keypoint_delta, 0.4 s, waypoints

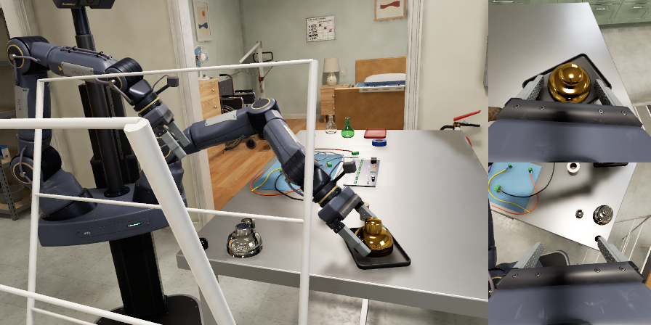R -181 240 926, 50 86 3, 6 0 -100, 110. L 245 439 738, 62 66 -43, -58 0 -82, 101. Camera 466, -3 30 95, 100 9 0

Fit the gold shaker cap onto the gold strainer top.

R500500500 L499480501500500500500500500
